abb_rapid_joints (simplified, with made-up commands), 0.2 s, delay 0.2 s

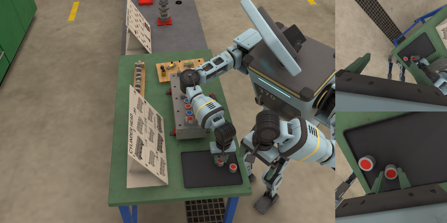R joints 110 14 -98 96 -98 81 28, 457 -7 34, 0 0 -100, 82 -57 0, 34. L joints 130 32 -73 79 -83 115 -130, 550 212 338, 0 0 -100, 0 -100 0, 110. Torso joints 404. Base. Camera 1130 494 1229, -41 -55 -72, -78 63 -4
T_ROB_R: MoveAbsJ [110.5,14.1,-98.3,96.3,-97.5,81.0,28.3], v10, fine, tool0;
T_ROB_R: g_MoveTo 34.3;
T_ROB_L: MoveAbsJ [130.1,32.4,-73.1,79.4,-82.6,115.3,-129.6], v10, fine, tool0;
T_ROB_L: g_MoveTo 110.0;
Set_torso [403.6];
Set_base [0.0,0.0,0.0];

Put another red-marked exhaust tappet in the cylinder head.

T_ROB_R: MoveAbsJ [111.2,14.2,-97.6,96.8,-96.8,81.8,28.5], v30, fine, tool0;
T_ROB_R: g_MoveTo 0.0;
T_ROB_L: MoveAbsJ [130.1,32.4,-73.1,79.5,-82.6,115.3,-129.5], v10, fine, tool0;
Set_base [-0.2,-0.1,0.0];
